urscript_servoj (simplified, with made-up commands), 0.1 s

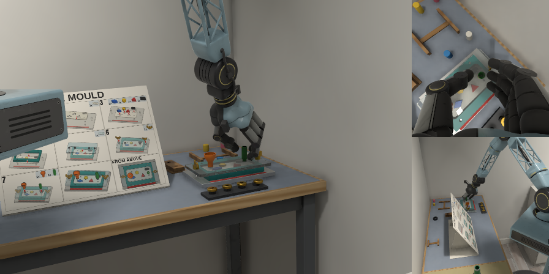R joints 26 52 13 104 8 -8 61, 838 -185 882, 56 -4 -83, 0 -100 5, 29, tips 0 -27 176, 30 25 178, 0 25 178, -30 27 179. Torso joints 591. Camera -428 -617 1198, 90 39 -21, 39 -92 -5
servoj([0.4456, 0.9049, 0.2255, 1.8203, 0.1384, -0.1470, 1.0605])
rq_move(207)
set_thumb([0.000, -0.027, 0.176])
set_index([0.030, 0.025, 0.178])
set_middle([0.000, 0.025, 0.178])
set_ring([-0.030, 0.027, 0.179])
set_torso([0.591])

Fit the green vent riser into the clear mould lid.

servoj([0.4445, 0.8765, 0.2241, 1.8273, 0.1447, -0.1264, 1.0608])
set_thumb([0.000, -0.026, 0.175])
set_ring([-0.030, 0.025, 0.178])
